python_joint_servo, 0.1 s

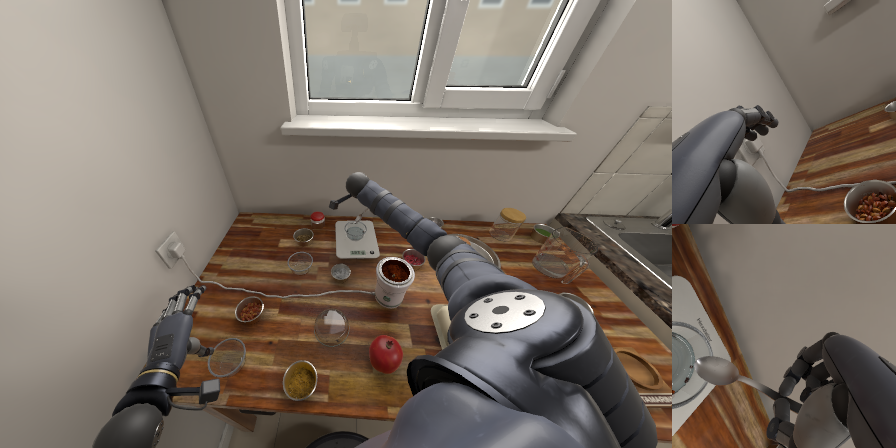R joints 39 46 -26 74 8 -80 19, 595 -577 162, -24 -50 -83, 90 -43 0, 0, tips 18 35 107, 19 54 108, 7 44 65, -10 42 58, -21 41 53. L joints 0 20 -28 124 2 -37 24, 497 44 173, 54 -37 -76, -73 24 -64, 96, tips 15 23 117, 21 -117 117, 4 -117 118, -13 -118 115, -27 -112 97. Torso joints 822. Base. Head -37 41. Camera 118 -51 682, 60 -45 -66, -60 -80 0
right.servo_j([0.689, 0.808, -0.449, 1.288, 0.139, -1.390, 0.340])
right.gripper.move(0.000)
right.move_thumb(0.018, 0.035, 0.107)
right.move_index(0.019, 0.054, 0.108)
right.move_middle(0.007, 0.044, 0.065)
right.move_ring(-0.010, 0.042, 0.058)
right.move_little(-0.021, 0.041, 0.053)
left.servo_j([-0.006, 0.346, -0.493, 2.168, 0.031, -0.653, 0.422])
left.gripper.move(0.096)
left.move_thumb(0.015, 0.023, 0.117)
left.move_index(0.021, -0.117, 0.117)
left.move_middle(0.004, -0.117, 0.118)
left.move_ring(-0.013, -0.118, 0.115)
left.move_little(-0.027, -0.112, 0.097)
torso.move(0.822)
base.move(0.000, 0.000, 0.000)
head.move(-0.640, 0.717)

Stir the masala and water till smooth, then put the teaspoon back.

right.servo_j([0.718, 0.757, -0.545, 1.253, -0.011, -1.425, 0.357])
right.move_thumb(0.020, 0.040, 0.104)
right.move_index(0.020, 0.049, 0.106)
right.move_ring(-0.010, 0.043, 0.057)
left.move_little(-0.028, -0.114, 0.095)
